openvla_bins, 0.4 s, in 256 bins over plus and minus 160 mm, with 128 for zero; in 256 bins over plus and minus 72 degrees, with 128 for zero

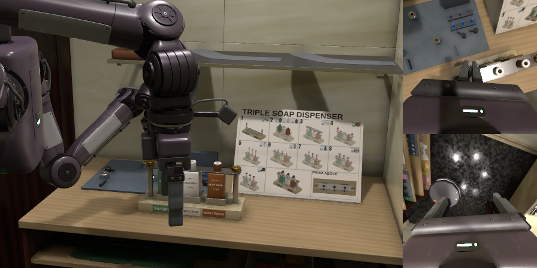R -48 108 902, -1 96 28, 16 28 -95, 110. L -98 39 1780, 27 72 65, 84 15 -51, 8. Base. Camera 721, 1 -96 -28

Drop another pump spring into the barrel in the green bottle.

128 128 128 128 128 128 255 114 128 84 128 128 128 13 128 128 128
